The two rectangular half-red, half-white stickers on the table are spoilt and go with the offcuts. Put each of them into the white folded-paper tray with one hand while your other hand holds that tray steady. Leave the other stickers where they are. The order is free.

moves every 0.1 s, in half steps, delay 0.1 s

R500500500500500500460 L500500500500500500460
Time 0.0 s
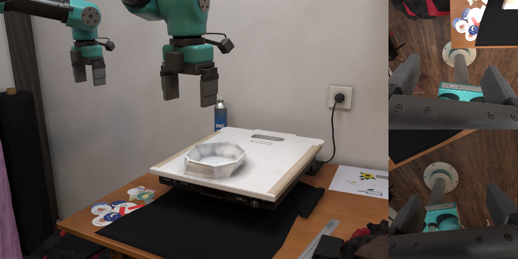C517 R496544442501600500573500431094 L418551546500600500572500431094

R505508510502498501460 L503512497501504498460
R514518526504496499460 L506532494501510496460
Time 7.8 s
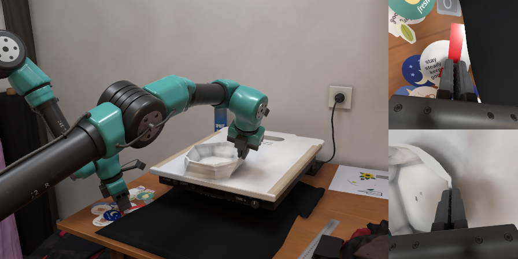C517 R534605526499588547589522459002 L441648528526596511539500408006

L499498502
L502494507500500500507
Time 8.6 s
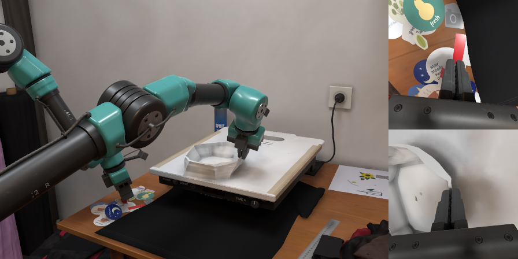C517 R534605526499588547589522459002 L443640532526596510539499408002

hold
hold
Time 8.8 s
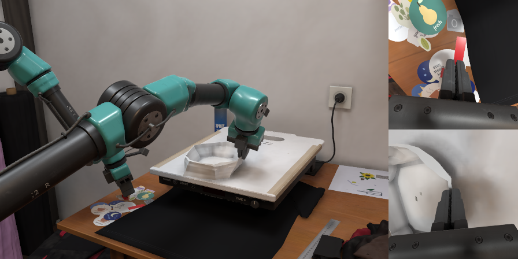C517 R534605526499588547589522459002 L443638533526596510539500408002

hold
L496472501500506500500
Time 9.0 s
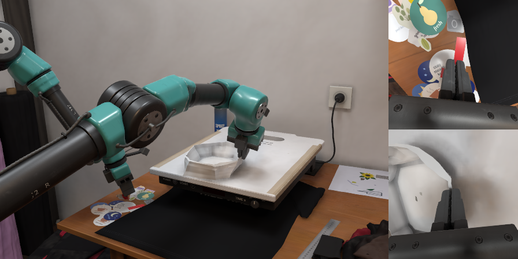C517 R534605526499588547589522459002 L444638533526596510539500408002

L491442501501512498500
L487414502501518498500
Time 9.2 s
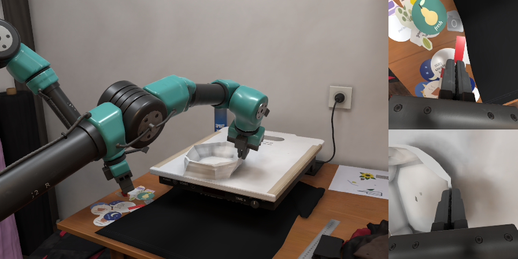C517 R534605526499588547589522459002 L443634533526596510536500407002

L483400500500522500500
L484388496500524500500
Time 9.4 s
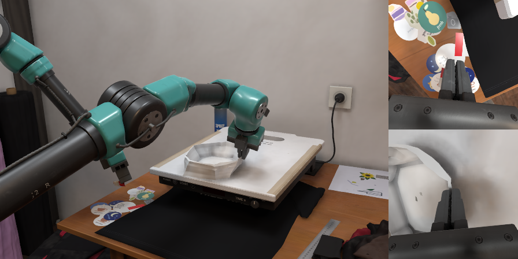C517 R534605526499588547589522459002 L441624533528596508529500404002

L484392498500522500500
L485390499501522498500
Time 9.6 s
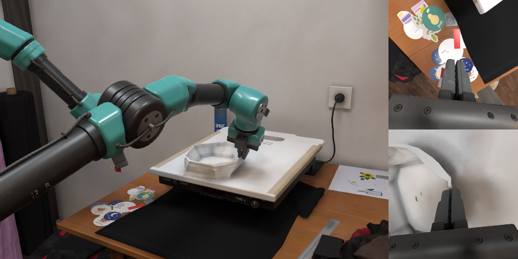C517 R534605526499588547589522459002 L439612533529596506520500402002

L496392501499524497500
L523398496498524499500
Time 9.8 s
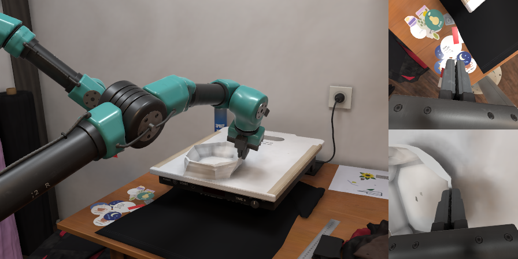C517 R534605526499588547589522459002 L438600533530595504512500401002

L551412493500524500500
L580444491501522498500
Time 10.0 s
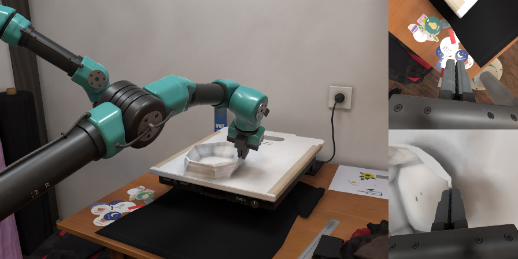C517 R534605526499589547589522459002 L442589533531595500503499400002

L600472489501522498500
L610492489501524498500
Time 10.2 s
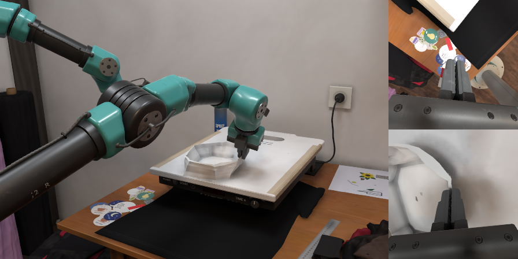C517 R534605526499588547589522459002 L451584531531595498494499400002

L610500491501522498500
L608504490499522497500
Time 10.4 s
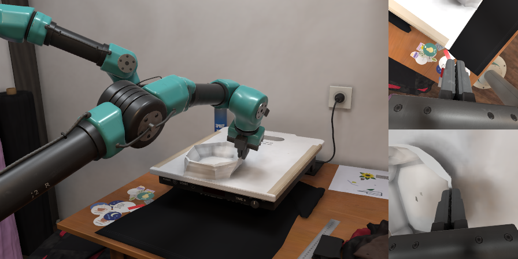C517 R534605526499589547589522459002 L463583530531595495485500401002

L610504489499522496500
L609502488501522496500
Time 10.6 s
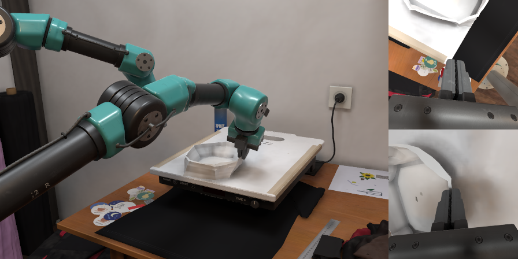C517 R534605526499588547589522459002 L475583529531595492477499403002

L602502490501520496500
L593518491501518498500
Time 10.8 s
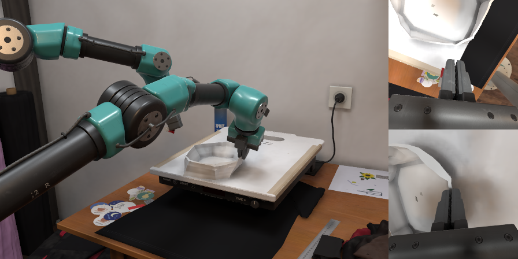C517 R534605526499588547589522459002 L487583527531594489469500405002

L582536491501514498500
L563560495501508498500
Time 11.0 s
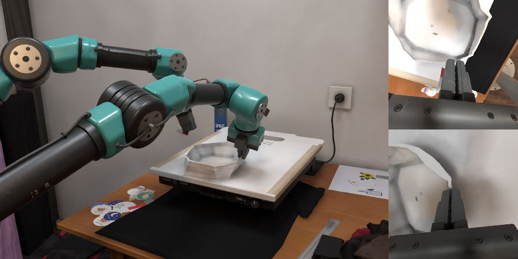C517 R534605526499588547589522459002 L497586526531594488462500407002

L534586500
L512594502
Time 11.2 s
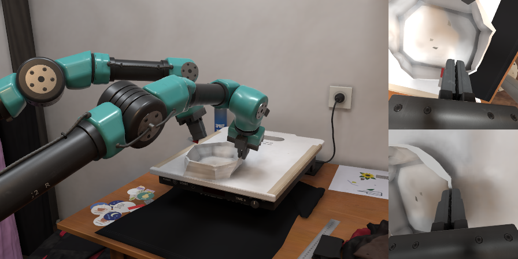C517 R534605526499588547589522459002 L503594526531594487460500408002

L502584501
L500558500
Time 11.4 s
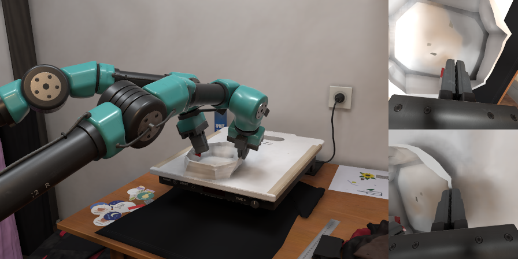C517 R534605526499588547589522459002 L504604526531594487461500408002

L500538500
L500520500500500500524
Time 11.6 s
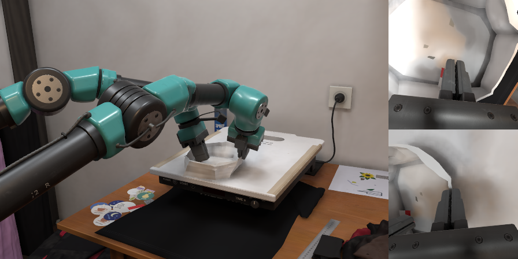C517 R534605526499588547589522459002 L504610526531594487461500408002

L499506502
hold
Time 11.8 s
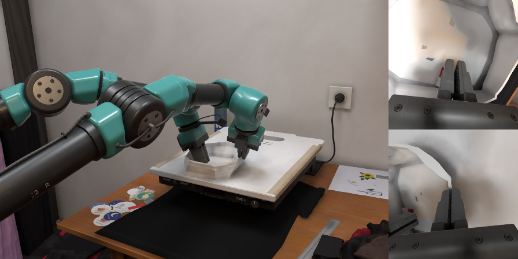C517 R534605526499588547589522459002 L504611526531594487460500408009

hold
hold
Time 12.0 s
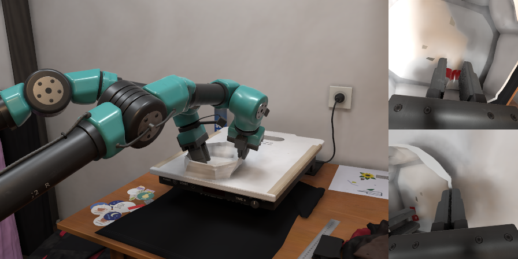C517 R534605526499588547589522459002 L504611526531594487460500408026

hold
L500490500
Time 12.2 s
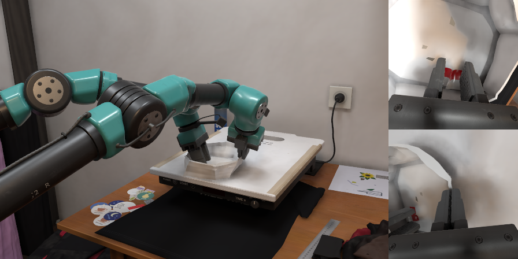C517 R534605526499588547589522459002 L504611526531594487461500408026

L500472500
L500450500
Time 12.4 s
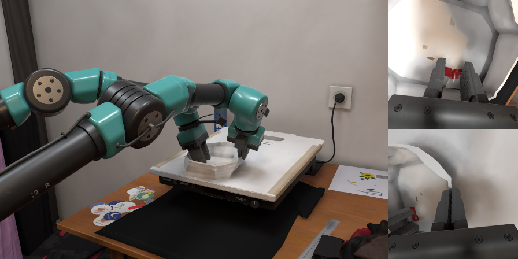C517 R534605526499588547589522459002 L504610526531594487461500408026

L500436500
L501446498
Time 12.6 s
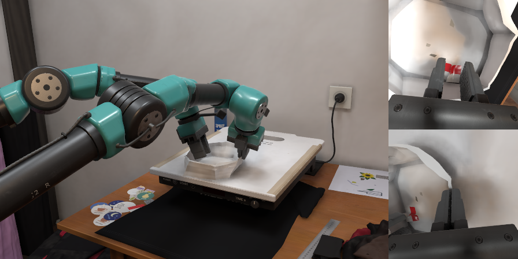C517 R534605526499588547589522459002 L504603526532594487461501408026

L501474498
hold
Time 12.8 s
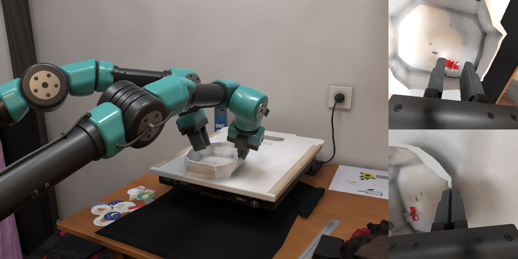C517 R534605526499588547589522459002 L504598526531594487461501408026

hold
L475500506498506499500
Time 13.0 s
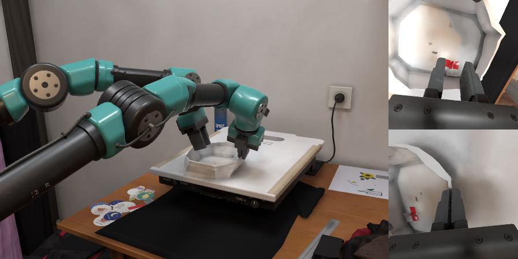C517 R534605526499588547589522459002 L504598526531594487461500408026

L447498511497512497500
L424496517496518494500
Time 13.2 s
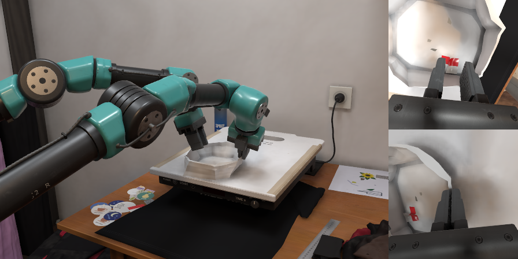C517 R534605526499588547589522459002 L500598527532594485458500409026

L411498517495522496500
L401496519495522496500
